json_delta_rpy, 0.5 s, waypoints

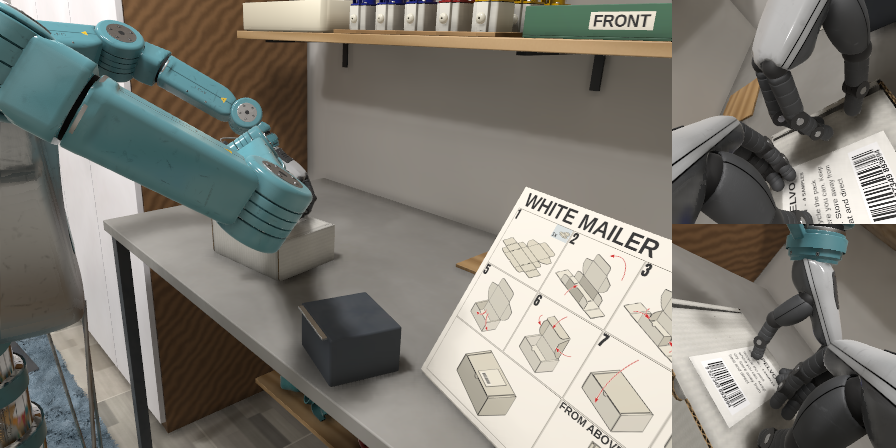R 549 0 905, 19 10 -98, 85 48 22, 20, tips 15 29 124, 22 64 125, 5 64 125. L 607 62 896, 1 0 -100, -50 87 -1, 31, tips 15 -24 124, 21 -69 125, 4 -70 125. Base. Camera -47 -868 1269, 61 72 -33, 77 -64 2

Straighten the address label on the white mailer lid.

{"right": {"position": {"x": 4.1, "y": 0.7, "z": -20.2}, "rotation": {"roll": 0.1, "pitch": 0.3, "yaw": 0.0}, "thumb": {"thumb_x": -0.1, "thumb_y": -0.3, "thumb_z": 0.0}}, "left": {"position": {"x": 2.5, "y": 2.5, "z": -2.6}, "rotation": {"roll": 0.0, "pitch": 0.3, "yaw": -0.5}, "grip": 0.39, "thumb": {"thumb_x": -0.2, "thumb_y": 6.0, "thumb_z": 1.0}, "index": {"index_x": 0.0, "index_y": 0.0, "index_z": 0.2}, "middle": {"middle_x": 0.0, "middle_y": -1.9, "middle_z": 2.1}}}
